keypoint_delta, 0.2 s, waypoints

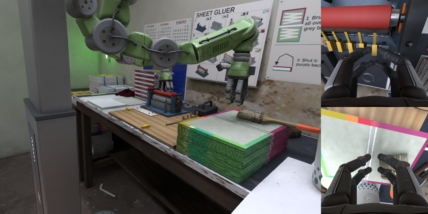R 296 148 735, 0 100 0, 61 0 79, 14, tips 18 -15 147, 18 15 147, -18 15 146, -18 -15 146. L 50 242 1296, 10 98 -15, -64 18 74, 10, tips 18 13 146, 18 -14 147, -18 -8 144, -18 7 144. Base. Camera 1185, 1 25 97, 100 -5 0

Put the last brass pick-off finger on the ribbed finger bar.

R500500500503500503497500496t500500500i500500500m500500500r500500500 L500500500497501503503499497t500500500i500499500m500500500r500500500 B500500500
